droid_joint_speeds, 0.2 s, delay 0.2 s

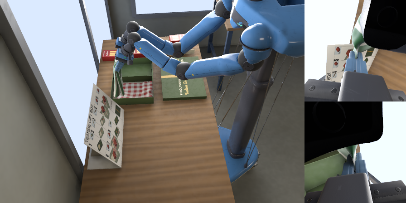R joints 1 39 92 1 -101 -91, 711 -226 314, 50 1 -87, 87 0 50, 7. L joints -32 53 66 -16 -92 -62, 711 -101 325, 51 1 -86, -86 0 -51, 4. Torso joints 740. Base. Camera 574 1139 1397, -3 -67 -75, -99 9 -4

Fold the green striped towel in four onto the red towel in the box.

[0.05, 0.03, -0.07, -0.01, 0.02, -0.01, 0.95, -0.02, 0.13, -0.27, 0.01, 0.12, 0.00, 1.00, 0.000, 0.000, 0.000, 0.00]
